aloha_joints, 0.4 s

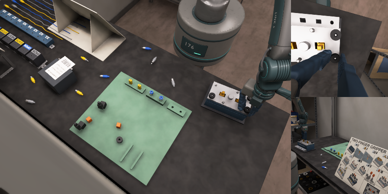R joints -39 34 108 9 32 41, 449 360 83, 3 13 -99, 17 98 13, 24. Torso joints 220. Base. Camera 948 195 810, -41 -27 -87, -53 85 -1
[-0.674, 0.592, 1.882, 0.156, 0.567, 0.720, 0.27, 0.220, 0.000, 0.000, 0.000]

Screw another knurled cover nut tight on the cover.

[-0.710, 0.581, 1.907, -0.064, 0.514, 1.845, 0.00, 0.220, 0.000, 0.000, 0.000]
